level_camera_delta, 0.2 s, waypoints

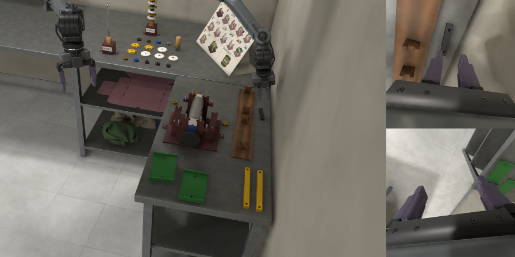R -324 772 1157, 8 98 -16, 90 0 44, 94. L 430 976 1494, 23 97 1, 97 -23 4, 30. Base. Camera 1084, 6 62 78, 99 -10 0

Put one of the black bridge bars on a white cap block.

R500500500 L508507503500505499500 B500500500
